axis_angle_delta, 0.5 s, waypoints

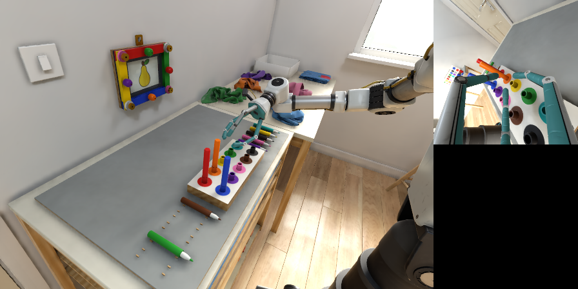R 487 -219 121, 22 88 -42, 6 -44 -89, 38, tips 0 -26 200, 23 12 199, -22 13 200. Base. Camera 234 390 529, 37 -75 -56, -86 -50 9

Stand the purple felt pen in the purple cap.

position: 0.5 -9.0 -2.6; rotation: -0.66 0.56 -0.50 37.6; gripper: 3.8; index: 0.0 0.0 0.0; middle: 0.0 0.0 0.0
